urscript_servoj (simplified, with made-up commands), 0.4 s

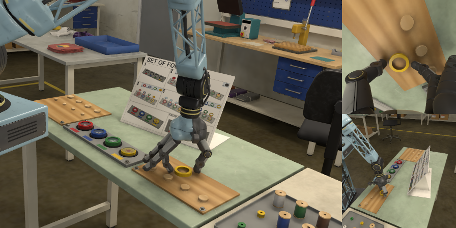R joints 53 48 26 114 -43 28 -122, 562 -311 23, 0 0 -100, -61 79 0, 64, tips 0 -45 176, 30 123 158, 0 43 178, -30 119 162. Torso joints 606. Camera -482 -787 615, 83 43 -34, 49 -87 9
servoj([0.9168, 0.8412, 0.4497, 1.9839, -0.7571, 0.4924, -2.1338])
rq_move(147)
set_thumb([0.000, -0.045, 0.176])
set_index([0.030, 0.123, 0.158])
set_middle([0.000, 0.043, 0.178])
set_ring([-0.030, 0.119, 0.162])
set_torso([0.606])

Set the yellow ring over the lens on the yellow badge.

rq_move(169)
set_thumb([0.000, -0.038, 0.176])
set_index([0.030, 0.125, 0.157])
set_middle([0.000, 0.036, 0.178])
set_ring([-0.030, 0.124, 0.156])
